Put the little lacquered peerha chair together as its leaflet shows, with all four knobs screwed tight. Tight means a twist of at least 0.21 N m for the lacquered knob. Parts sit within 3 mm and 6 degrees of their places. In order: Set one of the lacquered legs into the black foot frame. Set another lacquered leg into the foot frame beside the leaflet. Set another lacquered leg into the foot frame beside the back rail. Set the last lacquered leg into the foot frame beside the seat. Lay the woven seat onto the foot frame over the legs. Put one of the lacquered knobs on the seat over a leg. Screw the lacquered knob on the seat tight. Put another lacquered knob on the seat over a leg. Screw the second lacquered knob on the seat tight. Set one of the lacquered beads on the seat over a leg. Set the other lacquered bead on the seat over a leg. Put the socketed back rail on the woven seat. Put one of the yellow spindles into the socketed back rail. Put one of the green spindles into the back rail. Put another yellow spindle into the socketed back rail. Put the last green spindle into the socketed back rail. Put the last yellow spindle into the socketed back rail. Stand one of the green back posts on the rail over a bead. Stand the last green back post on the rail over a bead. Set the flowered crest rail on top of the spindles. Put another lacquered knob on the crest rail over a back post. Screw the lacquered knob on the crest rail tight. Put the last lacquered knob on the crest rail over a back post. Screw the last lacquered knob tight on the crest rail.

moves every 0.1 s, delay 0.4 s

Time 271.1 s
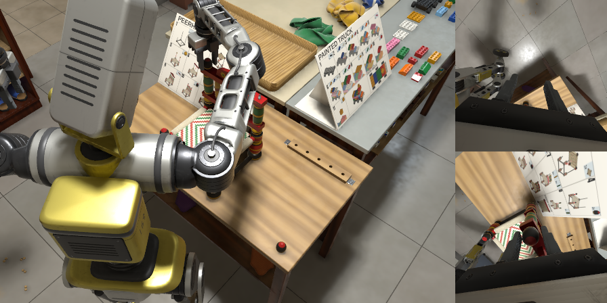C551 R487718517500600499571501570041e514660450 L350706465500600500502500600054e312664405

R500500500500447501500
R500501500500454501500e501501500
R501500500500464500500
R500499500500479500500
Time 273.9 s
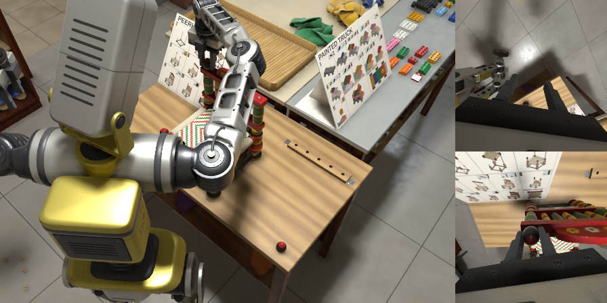C551 R487719516500600499573500432030e514658450 L350706465500600500502500600054e312664405

R501500501500553500500
R501500501500546499500
R501500501500537499500
R501500500500521500500
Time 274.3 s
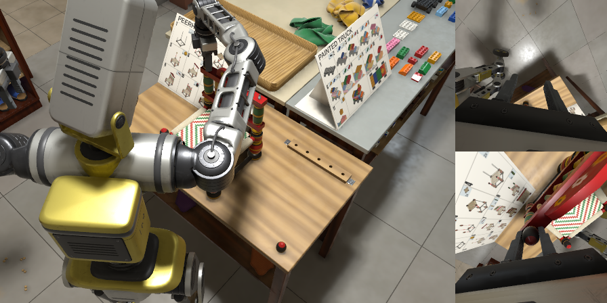C551 R487719516500600499501499400030e513656450 L350706465500600500502500600054e312664405

R501500500500508500500
hold
hold
R501500500500490500510
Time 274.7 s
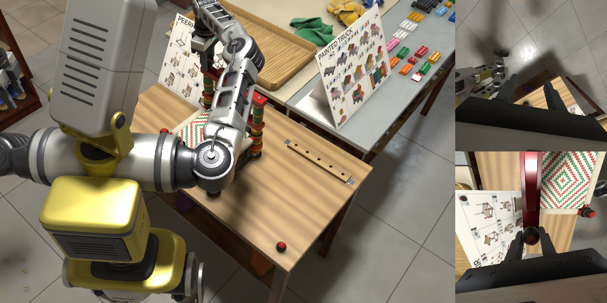C551 R487719516500600499443499418030e513656450 L350706465500600500502500600054e312664405

R501500500500479500500e499498500
R500500500500464500500
R499500500500452500500
R500500500500447500500
